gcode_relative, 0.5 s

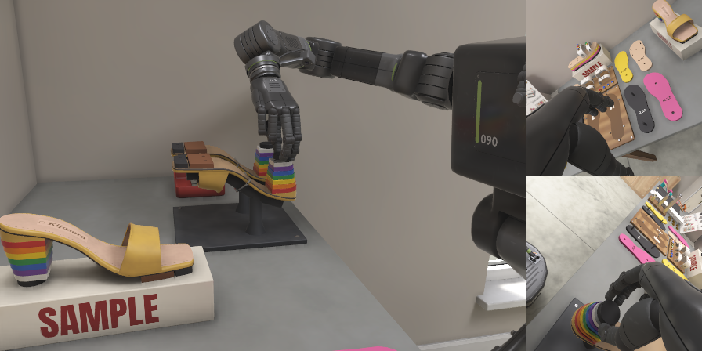R 404 -216 166, 0 2 -100, 0 100 2, 31, tips 15 23 124, 24 68 126, 7 69 126, -10 40 66, -21 39 59. L 326 265 315, 0 0 -100, -100 0 0, 96, tips 15 12 123, 21 -106 124, 4 -106 125, -13 -107 122, -28 -104 102. Base. Camera 708 535 343, -32 -91 -27, -94 33 1

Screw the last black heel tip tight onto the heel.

T1 G91 G1 X-0.4 Y-0.7 Z-0.3 A0.0 B0.2 C-48.0 S13.0
T1 M100 (thumb) 1.4 10.2 -2.1
T1 M100 (index) -0.6 -2.5 -1.1
T1 M100 (middle) -0.9 -5.4 -1.9
T1 M100 (ring) 0.1 0.0 -5.0
T1 M100 (little) 0.8 0.0 -4.3
T2 G91 G1 X-1.1 Y-0.5 Z0.5
